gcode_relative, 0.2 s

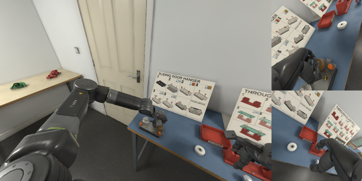R 439 -211 137, -1 0 -100, 98 -20 -1, 59, tips 15 10 124, 23 84 125, 6 84 125, -10 40 67, -22 39 60. L 498 127 41, 0 0 -100, -81 58 0, 12, tips 17 -28 107, 17 -65 108, 6 -45 64, -10 -41 57, -22 -42 51. Base. Camera 79 47 581, 71 44 -54, 52 -85 -1

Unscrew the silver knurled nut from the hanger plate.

T1 G91 G1 X-0.1 Y0.5 Z0.2 A0.0 B0.0 C0.0 S59.7
T2 G91 G1 X0.2 Y0.5 Z0.1 A0.0 B-0.2 C16.8 S0.0
T2 M100 (middle) 0.0 -0.2 -1.2
